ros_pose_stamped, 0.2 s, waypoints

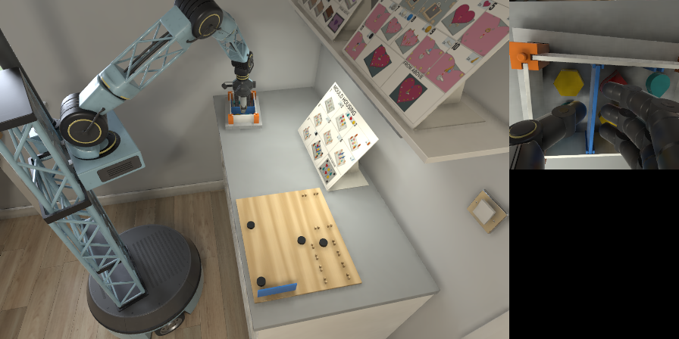R 779 164 70, 6 10 -99, 49 86 11, 18, tips 0 -22 175, 30 19 178, 0 19 178, -30 19 178. Camera 50 -967 966, 41 57 -71, 82 -57 1
pose: {position: {x: 0.7789, y: 0.1637, z: 0.0698}, orientation: {x: 0.255, y: 0.965, z: 0.054, w: 0.015}}
gripper: {position: 0.0176}
thumb: {thumb_x: 0.0000, thumb_y: -0.0220, thumb_z: 0.1754}
index: {index_x: 0.0303, index_y: 0.0187, index_z: 0.1780}
middle: {middle_x: 0.0000, middle_y: 0.0190, middle_z: 0.1778}
ring: {ring_x: -0.0303, ring_y: 0.0188, ring_z: 0.1781}

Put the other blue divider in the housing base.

pose: {position: {x: 0.7790, y: 0.1636, z: 0.0738}, orientation: {x: 0.255, y: 0.965, z: 0.054, w: 0.015}}
gripper: {position: 0.0186}
index: {index_x: 0.0303, index_y: 0.0197, index_z: 0.1780}
middle: {middle_x: 0.0000, middle_y: 0.0195, middle_z: 0.1778}
ring: {ring_x: -0.0303, ring_y: 0.0194, ring_z: 0.1781}
